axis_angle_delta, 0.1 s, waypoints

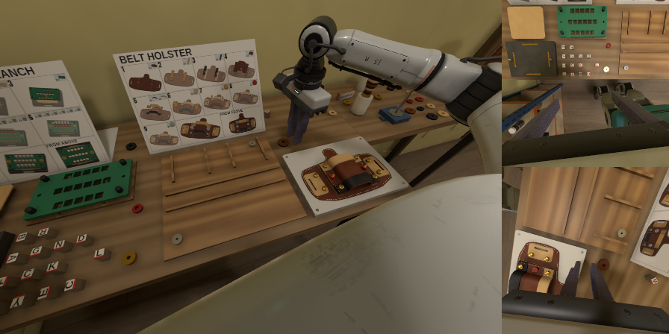R 465 -333 84, -1 0 -100, 100 0 -1, 25. L 300 309 314, 0 0 -100, 0 -100 0, 128. Base. Head -25 52. Camera 138 -32 473, 56 -26 -79, -43 -90 0

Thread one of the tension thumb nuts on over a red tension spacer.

right position: 4.4 4.4 -0.1; rotation: -0.17 -0.19 -0.97 1.7
left position: 0.0 0.1 0.0; rotation: -0.78 0.62 0.06 0.1
base: 0.1 0.0 0.0
head: 0.1 -0.1
